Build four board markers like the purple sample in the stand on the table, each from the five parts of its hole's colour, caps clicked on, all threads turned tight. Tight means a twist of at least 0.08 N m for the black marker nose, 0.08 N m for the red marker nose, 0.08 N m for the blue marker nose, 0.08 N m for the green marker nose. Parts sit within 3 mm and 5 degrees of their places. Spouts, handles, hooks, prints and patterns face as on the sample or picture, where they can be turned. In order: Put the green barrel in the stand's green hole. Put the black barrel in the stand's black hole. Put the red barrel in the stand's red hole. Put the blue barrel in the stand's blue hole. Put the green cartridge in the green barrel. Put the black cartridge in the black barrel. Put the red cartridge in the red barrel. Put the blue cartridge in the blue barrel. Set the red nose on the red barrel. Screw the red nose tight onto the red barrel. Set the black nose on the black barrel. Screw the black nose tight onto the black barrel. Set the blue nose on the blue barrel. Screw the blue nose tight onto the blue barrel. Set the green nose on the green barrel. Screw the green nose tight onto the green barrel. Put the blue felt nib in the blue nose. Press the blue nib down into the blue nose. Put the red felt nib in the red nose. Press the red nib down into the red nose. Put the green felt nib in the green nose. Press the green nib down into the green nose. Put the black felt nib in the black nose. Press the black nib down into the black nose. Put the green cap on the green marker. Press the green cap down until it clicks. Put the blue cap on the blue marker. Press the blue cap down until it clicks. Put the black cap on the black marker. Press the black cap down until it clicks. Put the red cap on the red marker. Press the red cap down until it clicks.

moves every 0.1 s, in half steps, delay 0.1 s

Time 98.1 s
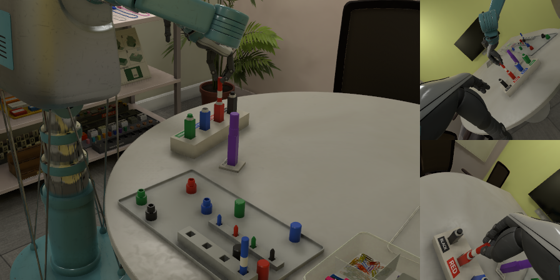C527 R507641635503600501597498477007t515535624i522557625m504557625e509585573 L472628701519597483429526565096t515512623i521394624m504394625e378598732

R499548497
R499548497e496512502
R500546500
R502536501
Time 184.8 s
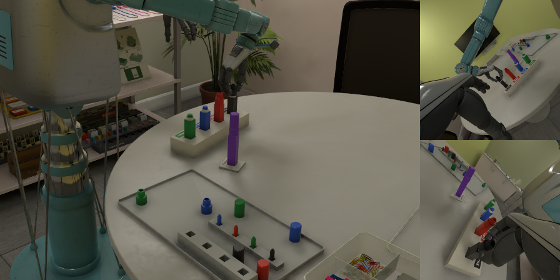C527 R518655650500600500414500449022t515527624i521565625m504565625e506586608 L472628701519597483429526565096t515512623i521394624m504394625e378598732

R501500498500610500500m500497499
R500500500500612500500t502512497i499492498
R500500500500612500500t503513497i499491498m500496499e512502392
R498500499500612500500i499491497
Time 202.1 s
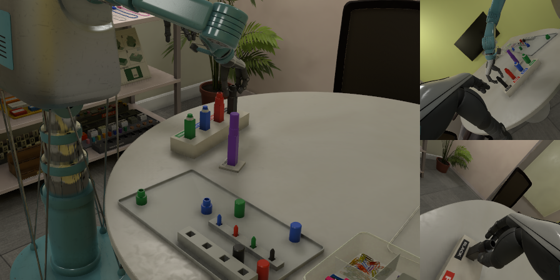C527 R518656650500600499558501581035t515522625i522572625m504572625e508579563 L472628701519597483429526565096t515512623i521394624m504394625e378598732

R500500500502430501500e506464494
R501500498502438501500
R503498499502442501500
R502500501500446500500
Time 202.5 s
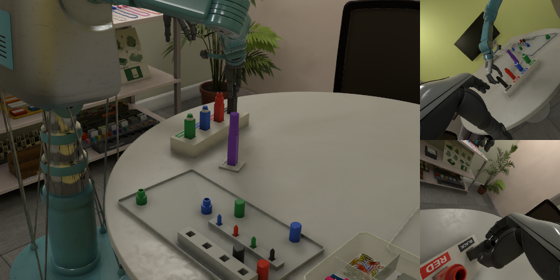C527 R518656650500600500509500600036t515522625i521572625m504572625e509572564 L472628701519597483429526565096t515512623i521394624m504394625e378598732

R502500501500450500500
R500500500500450500500
R498500499500444500500e498534511
R498500499500426500500
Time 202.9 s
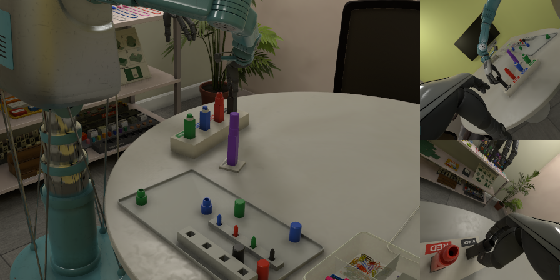C527 R519655650500600499476501597036t515522625i521572625m504572625e510574567 L472628701519597483429526565096t515512623i521394624m504394625e378598732

R498500499500410500500
R499498502502398501500
R500500500500392500500
R500500500500390500500
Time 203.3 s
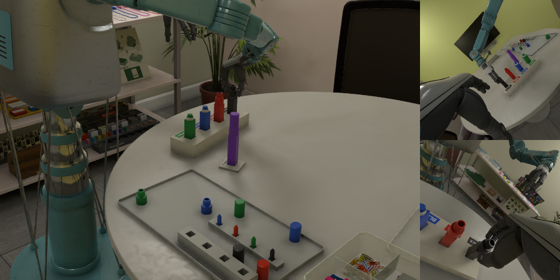C527 R518656650500600500418500558036t515522625i521572625m504572625e511581581 L472628701519597483429526565096t515512623i521394624m504394625e378598732

R502500501500390500500
R501502498498390499500
R501500498499390497500e486490604
R503500499498388496500
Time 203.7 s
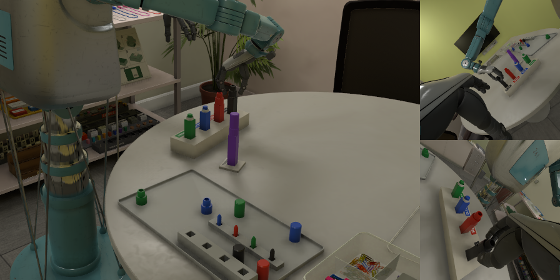C527 R518656650499600501402499481036t515522625i521572625m504572625e508582603 L472628701519597483429526565096t515512623i521394624m504394625e378598732

R504498500498390496500
R504500500499408497500
R503500499499430497500e494486529
R503500499498458499500
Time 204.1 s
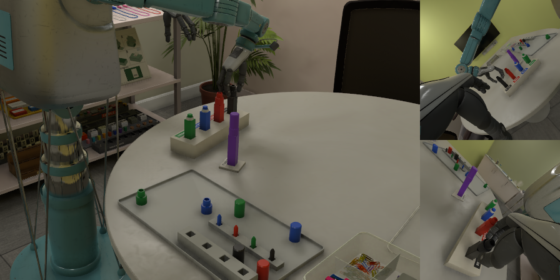C527 R519655650499600500435500424036t515522625i521572625m504572625e506580613 L472628701519597483429526565096t515512623i521394624m504394625e378598732

R502500501
hold
hold
R500500500501504498500t500503500i500498500m500498500
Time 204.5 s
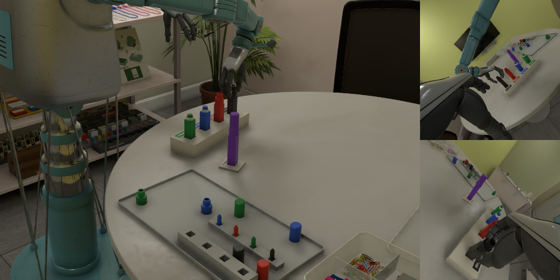C527 R519656650499600500441500419036t515522625i521572625m504572625e505580614 L472628701519597483429526565096t515512623i521394624m504394625e378598732

R500500500501510498500t500506500i500495500m500495500
R500500500500522500500m500495500
R500500500500536500500t500505500i500495500m500495500
R499500497500558500500t500505500i500495500m500495500
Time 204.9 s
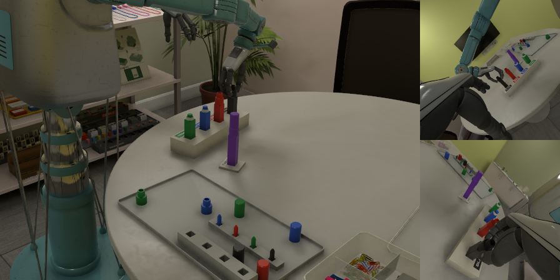C527 R519655650500600500429500430025t515527625i521567625m504567625e506580613 L472628701519597483429526565096t515512623i521394624m504394625e378598732

R499500497500578500500t500500499i500499500m500495500
R500500500500594500500t501501500i500499500m500499500
R500502500500602500500t501507498i500495499m500499499e522500426
R500500500500606500500t502513497i500492498m501498498
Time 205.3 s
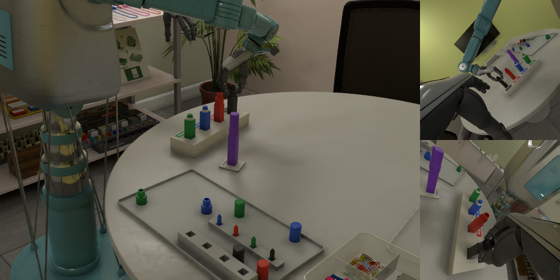C527 R519656650500600500401500488023t515527624i521566626m504565626e509582602 L472628701519597483429526565096t515512623i521394624m504394625e378598732

R498500499502606501500t502516496i500490497m501496498
R498500499502606501500m500495498e509492393
R498500499500606500500i499490497
R499500502500608500500
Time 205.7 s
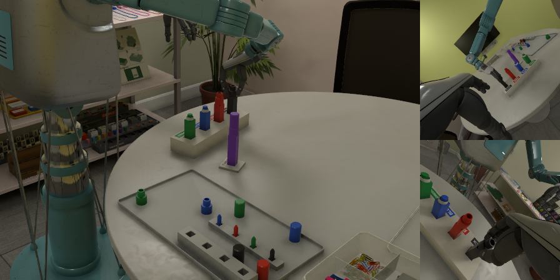C527 R518656650500600499421501561021t514529624i522565626m504564625e511580580 L472628701519597483429526565096t515512623i521394624m504394625e378598732

R499500502503604499500e494476414
R497500501503586499500
R497500501502566501500e498470466
R499500502502558501500
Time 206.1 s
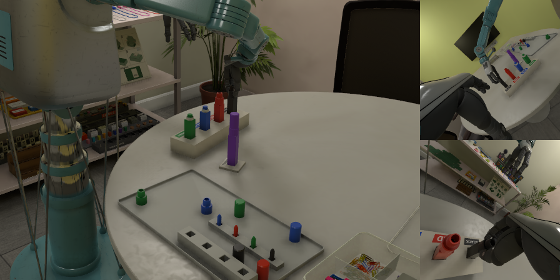C527 R518656650500600499474501596020t514529624i521565625m504564625e510575567 L472628701519597483429526565096t515512623i521394624m504394625e378598732

R500500500500556500500
R498500499500554500500e496498484
R499500502502554501500
R499500502502554501500t502511497i499492498m501498500
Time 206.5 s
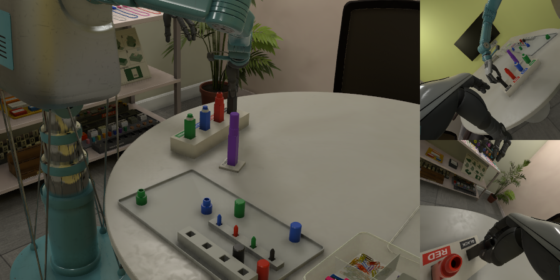C527 R518656650500600500513500599020t514529624i521565625m504564625e509573563 L472628701519597483429526565096t515512623i521394624m504394625e378598732

R501500503500558500500t502510498i499493498
R502500501498570499500
R503500502500582500500t503511497i500492498m500497499
R503500502503592499500t503513496i500491497m500496498
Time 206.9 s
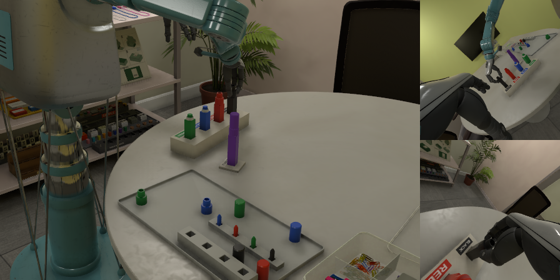C527 R518656650499600499559501581021t514529624i521565626m504564625e508579563 L472628701519597483429526565096t515512623i521394624m504394625e378598732

R503500502501602498500t503515496i500490497e504538551
R502500501500606500500
R501498503498606499500i499490497
R502500501498594499500
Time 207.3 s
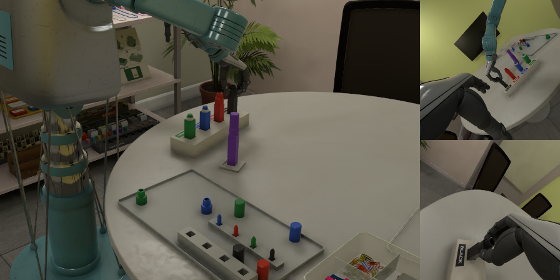C527 R518656650499600500598501518020t515529624i522565625m504564625e508588576 L472628701519597483429526565096t515512623i521394624m504394625e378598732

R502500501498578499500e494528567
R500500500498550499500
R500500500
Rt502511497i499492498m500498500
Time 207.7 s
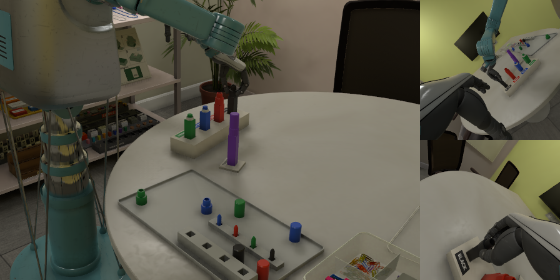C527 R519656651500600500598500480020t515529624i521565625m504564625e507592585 L472628701519597483429526565096t515512623i521394624m504394625e378598732

Rt502510498
hold
Rt502509498i500493498
R500500500500498500500t501504499i500497499m500499499
R500500500500494500500t500500499i500501500m500501500
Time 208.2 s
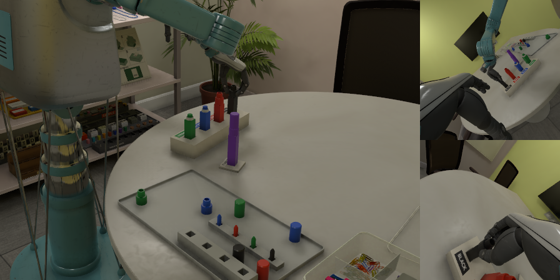C527 R519656650500600500598500481021t515529625i521566626m504564625e507592585 L472628701519597483429526565096t515512623i521394624m504394625e378598732

R500500500500488500500t500499500
R500500500500480500500t500499500i500502500m500502500
R500500500500462500500t500498500i500502500m500503500
R500500500500440500500t500496500i500504500m500504500
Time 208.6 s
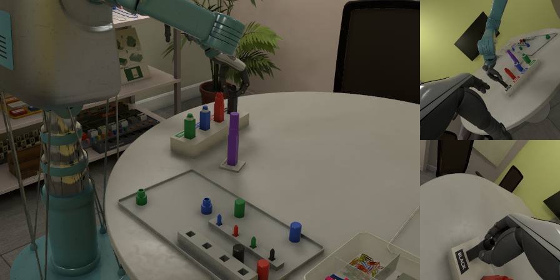C527 R519656651500600500600500498026t515527624i521568626m504566625e508590581 L472628701519597483429526565096t515512623i521394624m504394625e378598732

R498500499500418500500t500495500i500504500m500506500
R498500499502400501500e502454424
R498500499501392503500
R498500499499392502500
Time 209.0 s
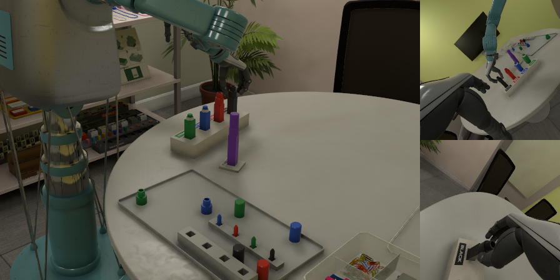C527 R518656650500600499579501562035t515522624i521572626m504572625e508582567 L472628701519597483429526565096t515512623i521394624m504394625e378598732

R498500499502404501500e500460465
R501500498502424501500
R503500499502438501500
R500500500502442501500e511466513
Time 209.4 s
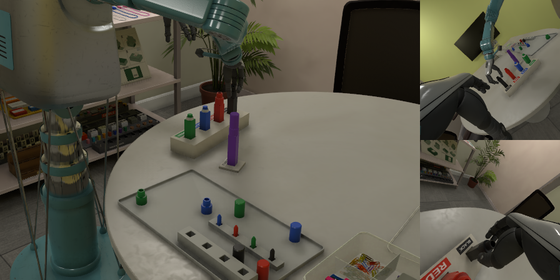C527 R518656650500600500525500597036t515522624i521572626m504572625e509575562 L472628701519597483429526565096t515512623i521394624m504394625e378598732

R500498500500444500500
R503498499500448500500
R503500499500450500500e503504514
R500500500500450500500e498526508
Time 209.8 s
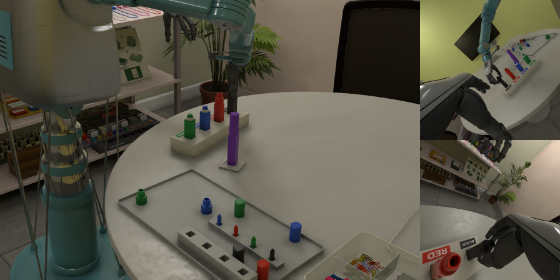C527 R519656650500600500492500600036t515522624i521572626m504572625e510571566 L472628701519597483429526565096t515512623i521394624m504394625e378598732

R497500501500442500500e495540511
R498502499500424500500
R498502499500408500500
R500498500500396500500
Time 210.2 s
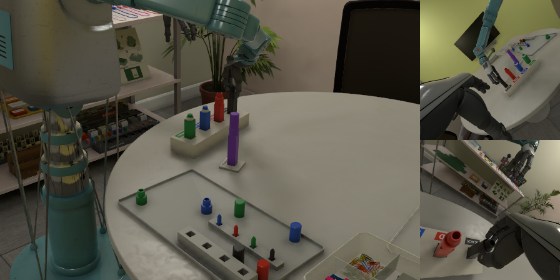C527 R518656650500600500442500582036t515522624i521572626m504572625e510579572 L472628701519597483429526565096t515512623i521394624m504394625e378598732

R500498500500390500500
R500500500500388500500
R502500501500388500500
R503500499498388499500e485498613
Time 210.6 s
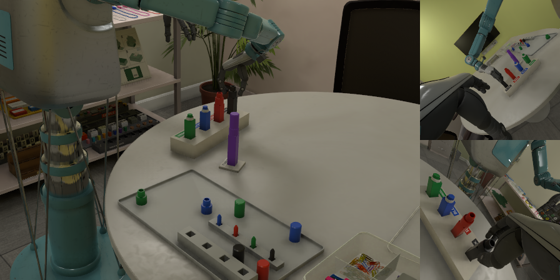C527 R518656650499600501401499515036t515522624i521572626m504572625e510583594 L472628701519597483429526565096t515512623i521394624m504394625e378598732

R503500499497390498500
R504498500498408496500e485488575
R503500499499430497500
R504500498499460497500
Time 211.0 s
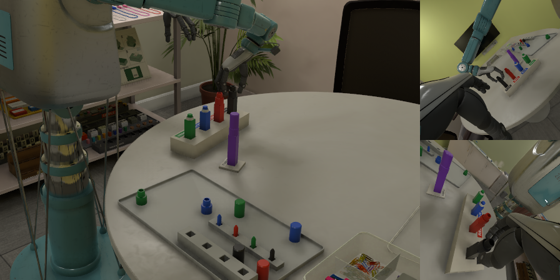C527 R518656650499600501415500447036t515522624i521572626m504572625e507582610 L472628701519597483429526565096t515512623i521394624m504394625e378598732

hold
hold
hold
R500500500500504500500t500504500i500496500m500497500
R500500500500510500500t500506500i500494500m500491500
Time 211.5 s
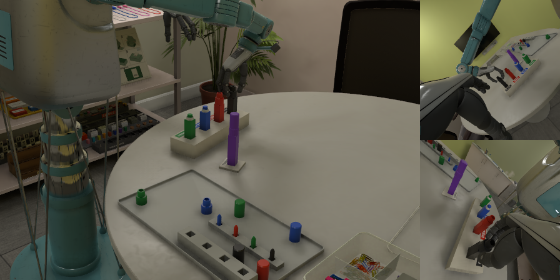C527 R519656650500600500417500445035t515522624i521572626m504572625e506581611 L472628701519597483429526565096t515512623i521394624m504394625e378598732

R500502500500522500500i500494500m500490500
R500502500500536500500t500505500i500494500m500495500
R500500500500558500500t500504500i500494500m500497500
R500500500500578500500t501509498i500493498m500497499e515498441
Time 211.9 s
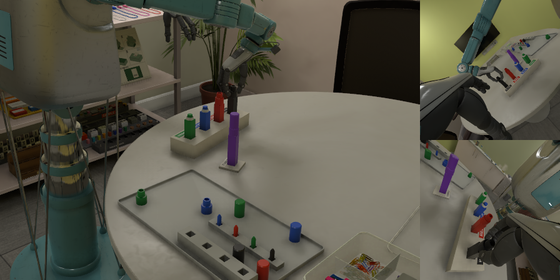C527 R519656650500600500407500463023t514527625i521566626m504564626e508582606 L472628701519597483429526565096t515512623i521394624m504394625e378598732

R498502499500596500500t503519494i499488495m501493497
R498502499500606500500t503522493i499487495m501493497
R500500500500612500500t503519494i499488496e511490387
R500500500502612501500t502517494
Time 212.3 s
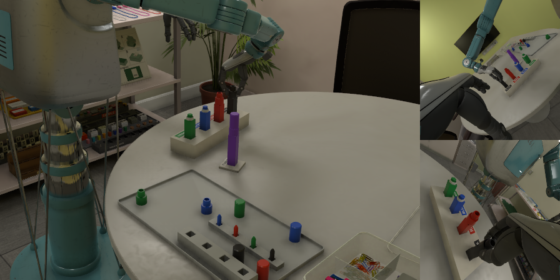C527 R518656650500600499406501533020t515529624i522564625m504563625e511581586 L472628701519597483429526565096t515512623i521394624m504394625e378598732

R500500500502612501500m500494497
R498500499500608500500t502517495i499489497e495470412
R497498501501588498500t502517495m500495498
R499498502503566499500t502518494i499488496m500494498
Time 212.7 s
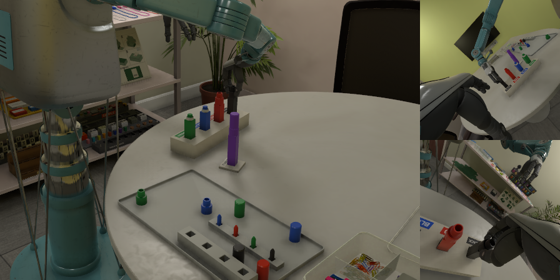C527 R518656650500600498458501591020t515529624i522565625m504563625e510576568 L472628701519597483429526565096t515512623i521394624m504394625e378598732

R500500500503556499500e499476478
R500500500500554500500
R499500502500552500500
R499500502502550501500t505518495
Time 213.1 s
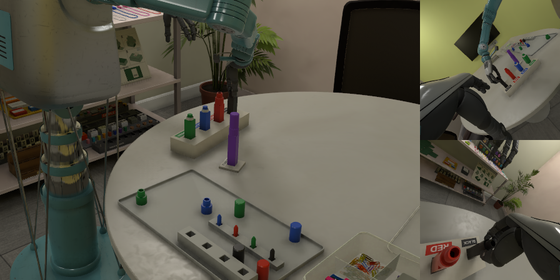C527 R518656650500600499498501600020t512529624i522564625m504563625e510572565 L472628701519597483429526565096t515512623i521394624m504394625e378598732

R500500500502550501500
R502498501500542500500t508518495
R502498501500530500500
R502498501500522500500
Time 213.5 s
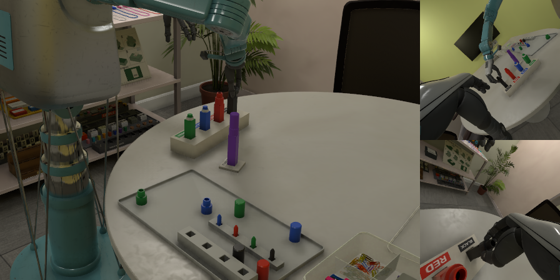C527 R518656650500600500529500596020t511529624i522564625m504563625e509574563 L472628701519597483429526565096t515512623i521394624m504394625e378598732

R500500500500498500500
Rt510518495i498490497
hold
hold
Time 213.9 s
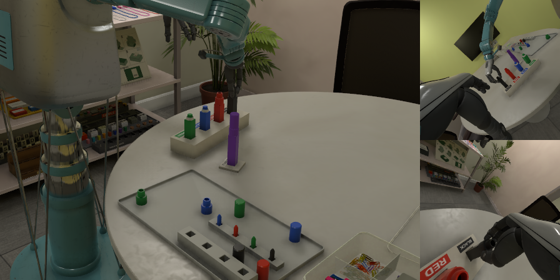C527 R518656650500600500530500595020t512529624i521564625m504563625e509574562 L472628701519597483429526565096t515512623i521394624m504394625e378598732

hold
Rt510518495
Re496512495
Re492524490
Rt511518495m501495498e489530487
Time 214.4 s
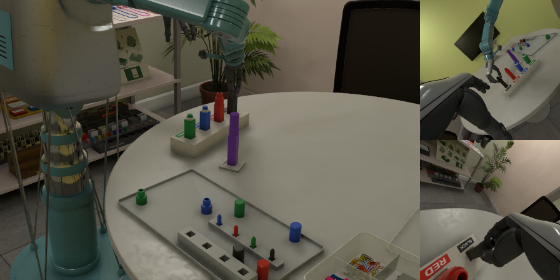C527 R518656650500600500530500596020t512529624i521564625m504563625e508577561 L472628701519597483429526565096t515512623i521394624m504394625e378598732

Re488530485
Re487532487
Re486534489
Re485536491
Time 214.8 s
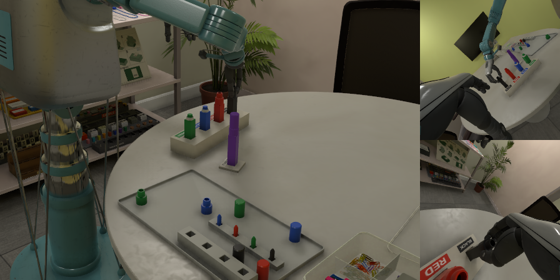C527 R518656650500600500530500596020t513529624i521564625m504563625e505583559 L472628701519597483429526565096t515512623i521394624m504394625e378598732

R499500502e484536492
Re483536494
Rt511518495e480538495
Re477542495
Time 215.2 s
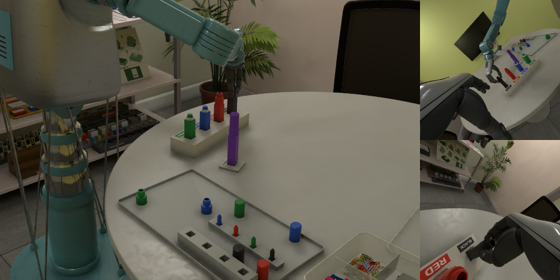C527 R518656650500600500530500596020t513528624i521564625m504563625e501591557 L472628701519597483429526565096t515512623i521394624m504394625e378598732

Re476546497
Re472548499
Re468552502
Re465554507
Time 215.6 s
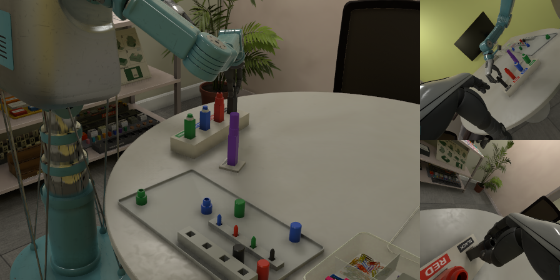C527 R518656650500600500530500596020t517529624i521564625m504563625e496601557 L472628701519597483429526565096t515512623i521394624m504394625e378598732

Re463556510
Re457558516
Rt505517495m500494498e457556521
Re472536516
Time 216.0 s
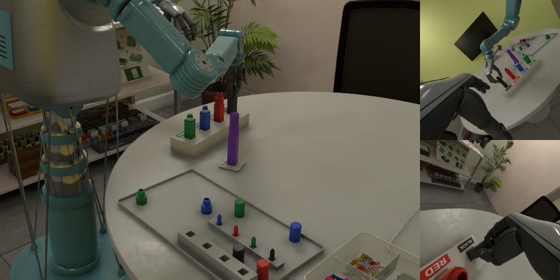C527 R518656650499600500530500595020t518529624i521564625m504563625e487613560 L472628701519597483429526565096t515512623i521394624m504394625e378598732

hold
Rt504516495i499490497
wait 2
Rt502510497i500494498m500496498
Rt501502500i500499500m500499500
Rt500499500i500501500m500501500
R500496500t501499500i500502500m500502500 L501500503
